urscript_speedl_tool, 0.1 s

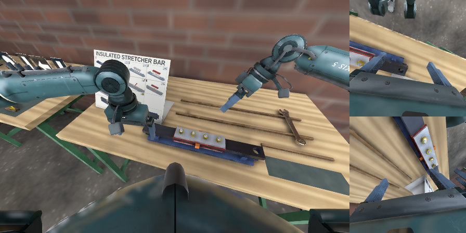R 207 286 349, -43 90 5, -58 -23 -78, 110. L -135 335 243, 0 100 0, -99 0 14, 110. Base. Head 0 46. Camera 455, 0 72 70, 100 0 0

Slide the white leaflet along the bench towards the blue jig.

speedl(in_tool([0.179, -0.036, -0.082, 0.37, 0.55, 0.01]), a=5) # right
rq_move(1) # right
speedl(in_tool([0.000, 0.000, 0.000, 0.00, 0.00, 0.00]), a=5) # left
rq_move(1) # left
set_base([0.000, 0.000, 0.00])
set_head([0.00, 0.00])
